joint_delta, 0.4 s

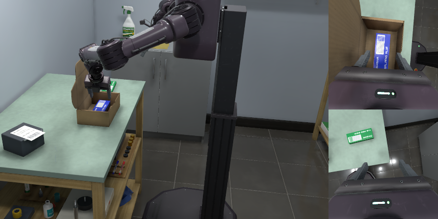R joints 12 119 -52 129 -21 -10 -67, 363 -445 1018, 42 -4 -91, -3 -100 3, 92. L joints 67 38 -91 93 -51 -2 -128, 474 30 930, 3 -48 -88, -100 -6 -1, 76. Torso joints 851. Base. Camera -60 1609 1652, 13 -89 -43, -99 -16 4

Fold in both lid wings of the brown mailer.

R431342735469274483401449 L600576523656324479621464 B500500500
